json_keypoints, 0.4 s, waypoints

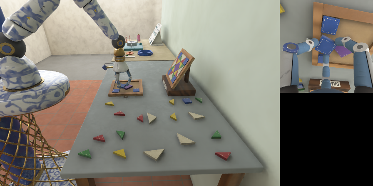R 484 199 63, 0 0 -100, 35 94 0, 43, tips 0 -29 146, 27 15 147, -26 14 146. Base. Camera 592 -646 470, 0 87 -49, 100 -1 -1
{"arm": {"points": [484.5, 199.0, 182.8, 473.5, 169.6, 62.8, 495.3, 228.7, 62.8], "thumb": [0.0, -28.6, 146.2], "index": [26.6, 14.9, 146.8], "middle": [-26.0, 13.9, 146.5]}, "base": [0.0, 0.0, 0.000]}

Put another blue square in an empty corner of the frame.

{"arm": {"points": [454.1, 292.7, 179.6, 450.7, 269.4, 59.5, 456.5, 317.2, 59.7], "thumb": [0.0, -25.0, 145.2], "index": [17.9, 12.3, 144.6], "middle": [-17.7, 10.5, 144.5]}, "base": [0.0, -0.1, 0.000]}
